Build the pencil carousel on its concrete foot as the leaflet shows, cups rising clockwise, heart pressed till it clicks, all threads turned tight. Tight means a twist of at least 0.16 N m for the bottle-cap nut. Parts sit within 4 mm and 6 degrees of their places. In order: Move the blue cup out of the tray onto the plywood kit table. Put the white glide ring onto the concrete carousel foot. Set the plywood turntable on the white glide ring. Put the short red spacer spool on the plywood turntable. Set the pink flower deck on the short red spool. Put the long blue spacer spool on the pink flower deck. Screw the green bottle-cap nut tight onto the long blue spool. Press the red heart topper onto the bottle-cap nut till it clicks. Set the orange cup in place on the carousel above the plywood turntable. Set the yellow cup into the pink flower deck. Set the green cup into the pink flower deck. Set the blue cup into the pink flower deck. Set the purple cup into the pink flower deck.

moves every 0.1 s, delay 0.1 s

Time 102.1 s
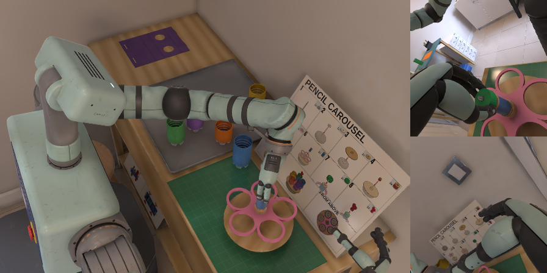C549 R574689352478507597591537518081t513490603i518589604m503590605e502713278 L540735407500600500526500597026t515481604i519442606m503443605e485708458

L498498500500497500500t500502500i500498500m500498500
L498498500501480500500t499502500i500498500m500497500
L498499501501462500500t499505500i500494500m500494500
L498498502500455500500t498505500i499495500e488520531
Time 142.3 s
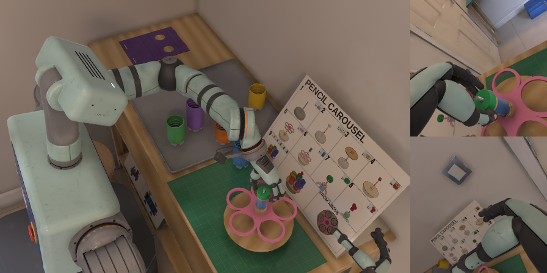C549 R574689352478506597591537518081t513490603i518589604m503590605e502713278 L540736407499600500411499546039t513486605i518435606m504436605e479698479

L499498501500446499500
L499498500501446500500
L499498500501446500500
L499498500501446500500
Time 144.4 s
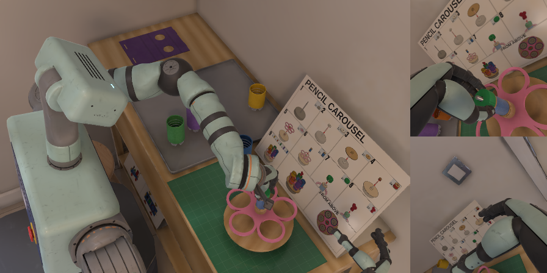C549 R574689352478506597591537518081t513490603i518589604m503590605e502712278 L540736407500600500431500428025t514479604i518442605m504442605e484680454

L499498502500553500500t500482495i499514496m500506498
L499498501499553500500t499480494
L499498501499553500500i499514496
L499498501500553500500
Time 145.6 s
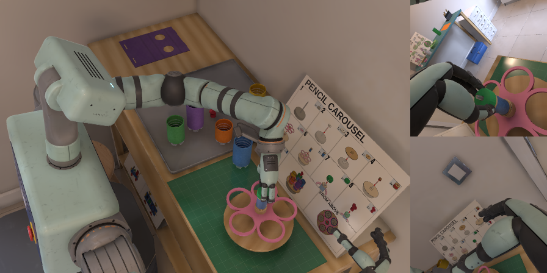C549 R574689352478507597591537518081t513490603i518589604m503590605e502712278 L540736408500600501503499600024t515479604i518442606m504442605e483706468

Lt497487496i499512497
L498498501501502500500m500504499
Lt497488497
Lt498491498i500509498m500503499
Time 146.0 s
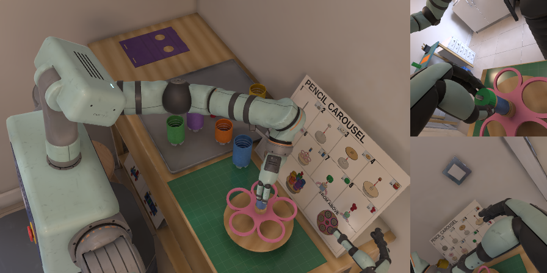C549 R574689352478507597591537518081t513490603i518589604m503590605e502712278 L540736408500600500530500595024t514479604i518441606m503442606e485703459

L499499500500501500500t500497499i500503499m500501499
L499499500500502500500t501500500i500499500m500499500
Lt500501500i500498500
L499498501500497500500t499502500i500498500m500498500
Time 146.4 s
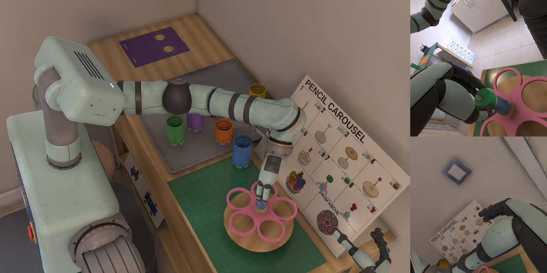C549 R574689352478507597591537518081t513490603i518589604m503590605e502712278 L540736408500600500531500595026t514480604i518441606m503442605e485703458

L499498501501479500500t499502500i500498500m500497500
L498498501501461500500t499505500i500495500m500494500
L497498501499453500500
L497498500499450500500t499504500i499497500m500497500
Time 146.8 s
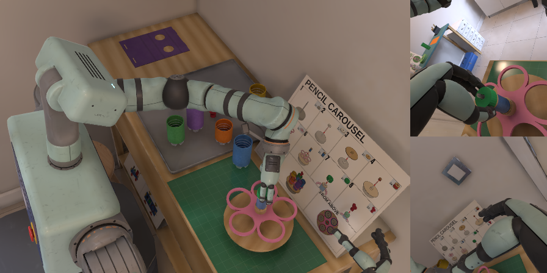C549 R574689352478506597591537518081t513490603i518589604m503590605e502712278 L541736408500600502501498600032t514482604i518437606m503438605e483706468

L498498499499451500500i499500500e490496525
L498498499499452499500
L498498499499451500500
L498498500499454500500
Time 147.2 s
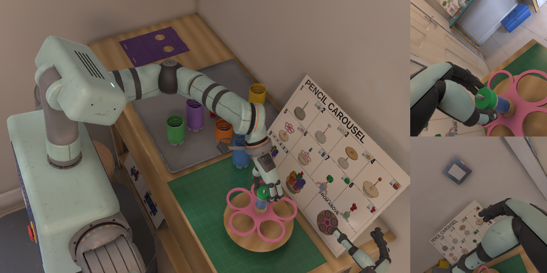C549 R574689352478507597591537518081t513490603i518589604m503590605e502713278 L540736408500600501426499567038t513486604i518435606m503435605e478701481

L499498501499472499500
L499498501500490499500
L499498501500498500500
hold
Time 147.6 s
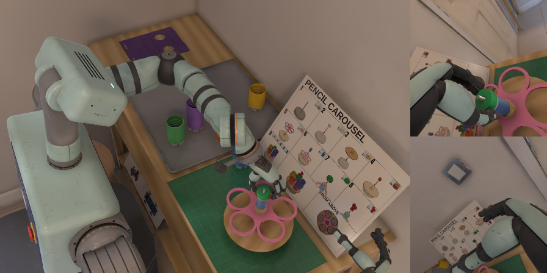C549 R574689352478506597591537518081t513490603i518589604m503590605e502713278 L540736408500600500408500538038t513486604i517435606m503435605e479697480

hold
L498499500
hold
L498499501
L498499501
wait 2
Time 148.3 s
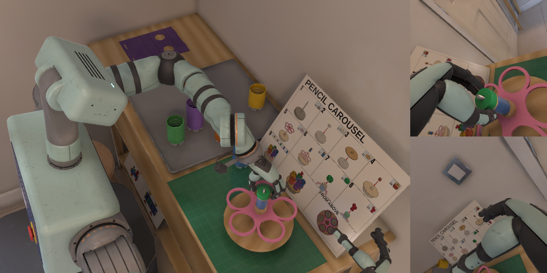C549 R574689352478507597591537518081t513490603i518589604m503590605e502713278 L540736408500600500408500538038t513486604i517435606m503435605e479697480

L498498499500499500500t500495500i500507500m500505500
L498498498500498500500
Lt500495500i500507500m500506500
Lt500496500i500507500m500506500
L499499501t500499500i500502500m500506500
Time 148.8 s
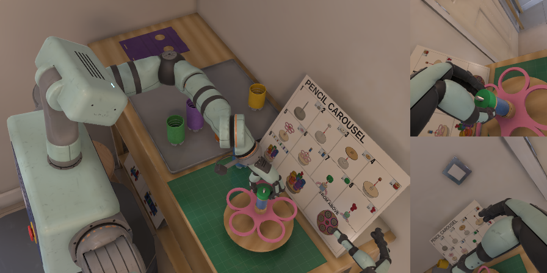C549 R574689352478507597591537518081t513490603i518589604m503590605e502713278 L540736407500600500407500537028t513482604i517441606m503441606e479696479

Li500504499m500501500
Lt501486496i500512496m500504498
Lt502471490i499520492m500508496
Lt504462483i499526489m501513495
Lt503464484m501512495
Li499526489m501512495
hold
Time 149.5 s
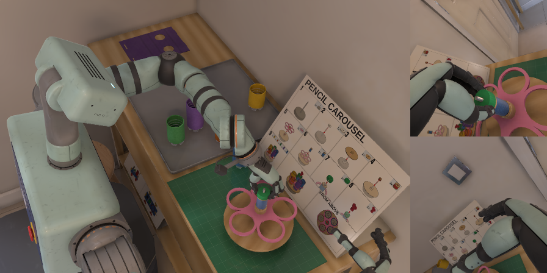C549 R574689352478507597591537518081t513490603i518589604m503590605e502713278 L540736407500600500407500537023t514479604i518444605m503443605e479697479

Lt503464483
L499500501500502500500
L499502501500505500500
L499502502500512500500
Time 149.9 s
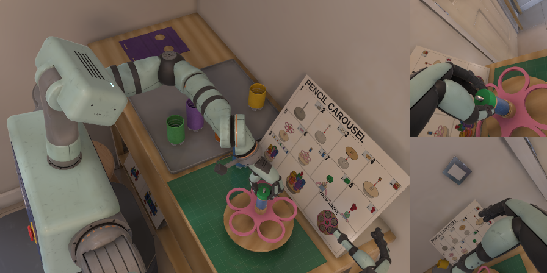C549 R574689352478507597591537518081t513490603i518589604m503590605e502712278 L540736407500600500408500538022t514479604i521445605m503444605e479697480

L499502502500519500500
L499502501500523500500
L499502501500522500500
L499501501500514500500
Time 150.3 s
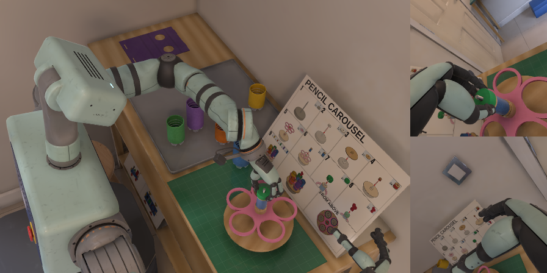C549 R574689352478507597591537518081t513490603i518589604m503590605e502713278 L540736407500600500424500565022t516479604i520444606m503444604e478701481

hold
hold
hold
L498501501500505500500
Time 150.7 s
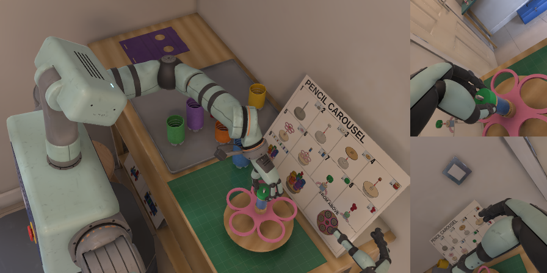C549 R574689352478507597591537518081t513490603i518589604m503590605e502713278 L540736407500600500427500568022t517479604i520444606m503444604e478702481

L498501501500510500500
Li496527488m501511496
L498501501500503500500
hold
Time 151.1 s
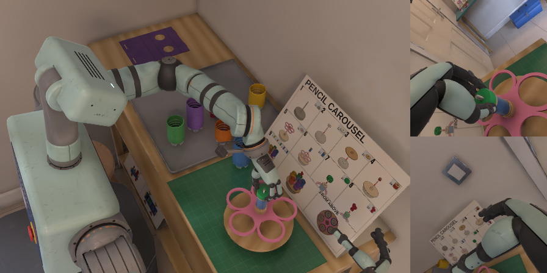C549 R574689352478507597591537518081t513490603i518589604m503590605e502713278 L540736407500600500433500574022t518479604i520444606m503444604e478703481

Lt497465484
L499501501501502500500
L499501501501506500500
L498501501500509500500
hold
